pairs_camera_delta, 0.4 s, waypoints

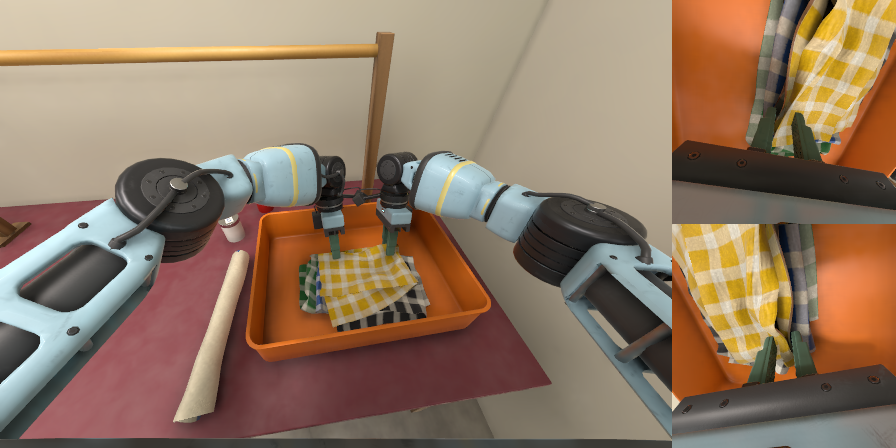R 138 63 594, -1 91 42, -15 -41 90, 21. L -2 71 588, 11 90 41, 14 40 -91, 22. Base. Head 0 45. Camera 1316, 0 -71 -70

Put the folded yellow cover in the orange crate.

R: position x=-1 y=-9 z=+6 rotation rx=+0.1 ry=+0.0 rz=+0.0 grip=+5 | L: position x=-1 y=-8 z=+6 rotation rx=+0.1 ry=+0.0 rz=+0.0 grip=+4 | base forward=+0 left=+0 turn_left=+0.0
